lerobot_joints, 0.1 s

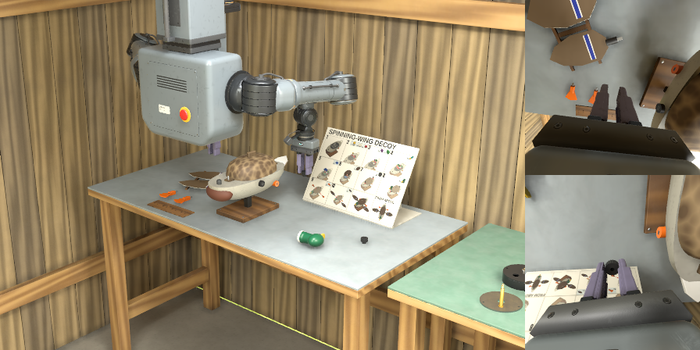R joints 86 14 -104 83 -75 -2 154, 492 -53 968, -1 0 -100, -9 100 0, 24. L joints 103 59 -126 116 -65 -4 -37, 402 329 984, 0 0 -100, 0 -100 0, 18. Torso joints 762. Base. Camera -1676 -1798 1941, 70 63 -34, 67 -75 -1
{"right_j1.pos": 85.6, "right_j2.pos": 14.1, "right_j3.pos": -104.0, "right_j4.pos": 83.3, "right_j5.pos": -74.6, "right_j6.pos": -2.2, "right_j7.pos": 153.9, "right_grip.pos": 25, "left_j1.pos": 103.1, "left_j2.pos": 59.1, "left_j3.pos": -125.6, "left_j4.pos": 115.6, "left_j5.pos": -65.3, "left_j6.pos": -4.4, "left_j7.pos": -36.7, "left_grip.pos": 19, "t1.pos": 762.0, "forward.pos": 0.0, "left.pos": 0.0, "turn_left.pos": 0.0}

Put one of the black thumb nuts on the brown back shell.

{"right_j1.pos": 89.5, "right_j2.pos": 6.1, "right_j3.pos": -106.2, "right_j4.pos": 76.2, "right_j5.pos": -74.1, "right_j6.pos": 3.7, "right_j7.pos": 157.3, "right_grip.pos": 0, "left_j1.pos": 103.2, "left_j2.pos": 59.2, "left_j3.pos": -125.5, "left_j4.pos": 115.6, "left_j5.pos": -65.4, "left_j6.pos": -4.3, "left_j7.pos": -36.8, "left_grip.pos": 19, "t1.pos": 760.9, "forward.pos": 0.2, "left.pos": 0.0, "turn_left.pos": 0.0}
